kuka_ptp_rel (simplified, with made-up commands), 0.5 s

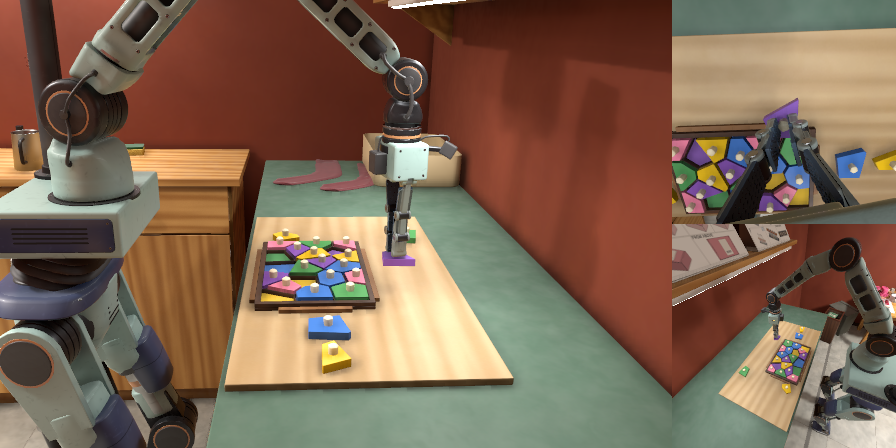R joints 11 37 8 96 -7 48 -13, 554 -47 112, 0 -1 -100, 24 -97 1, 14. Torso joints 418. Base. Camera 386 -1007 477, 6 94 -32, 100 -6 2

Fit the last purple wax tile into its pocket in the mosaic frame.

PTP_REL {A1 -8.10, A2 -5.96, A3 4.75, A4 11.90, A5 -3.01, A6 -5.45, A7 -1.10}
GRIP(9.0)
